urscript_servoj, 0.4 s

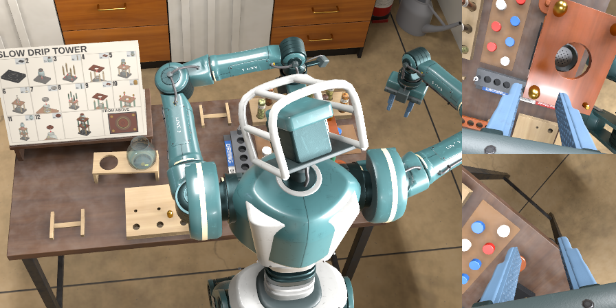R joints 110 72 -115 97 -85 84 -121, 438 -418 219, -1 0 -100, -58 -81 0, 44. L joints 103 8 -78 96 -76 94 5, 365 -70 365, 2 -13 -99, -100 -7 -1, 40. Torso joints 414. Base. Camera -739 278 1708, 58 -9 -81, -12 -99 3
servoj([1.9150, 1.2607, -1.9992, 1.6988, -1.4779, 1.4644, -2.1127]) # right
rq_move(153) # right
servoj([1.8029, 0.1344, -1.3614, 1.6815, -1.3290, 1.6454, 0.0946]) # left
rq_move(162) # left
set_torso([0.414])
set_base([0.000, 0.000, 0.0000])

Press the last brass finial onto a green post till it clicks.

servoj([1.9149, 1.2600, -1.9993, 1.6989, -1.4784, 1.4646, -2.1119]) # right
servoj([1.7696, 0.4328, -1.3315, 1.9233, -1.2863, 1.7059, 0.0454]) # left
